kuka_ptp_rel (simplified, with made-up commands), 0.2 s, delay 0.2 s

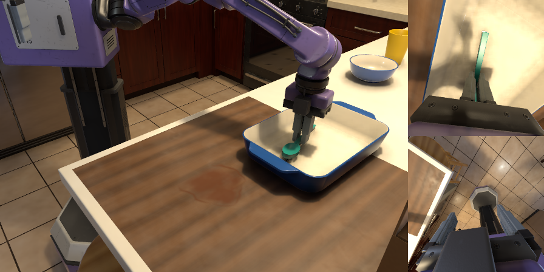R joints 139 1 72 76 106 109 -148, 416 80 1190, 0 0 -100, 0 -100 0, 94. L joints 130 45 -40 51 34 -78 -70, 395 738 954, 3 -2 -100, 50 87 0, 10. Torso joints 750. Camera 1086 581 1398, -83 -9 -55, -10 99 -1

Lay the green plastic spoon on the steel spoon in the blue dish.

L: PTP_REL {A1 0.06, A2 -0.09, A3 -0.03, A4 0.17, A5 -0.02, A6 0.10, A7 -0.01}
L: GRIP(5.9)
